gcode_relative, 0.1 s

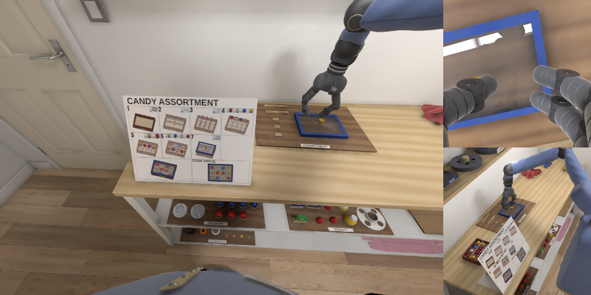R 799 -332 94, 0 3 -100, 25 97 3, 37, tips 0 -33 176, 15 26 178, -15 26 178. Base. Camera 134 3 554, 66 8 -74, 11 -99 0

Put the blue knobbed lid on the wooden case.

G91 G1 X1.9 Y-15.7 Z-1.6 A0.0 B0.0 C-0.7 S29.5
M100 (thumb) 0.0 2.9 -0.3
M100 (index) 0.0 -2.1 -0.3
M100 (middle) 0.0 -2.3 -0.3
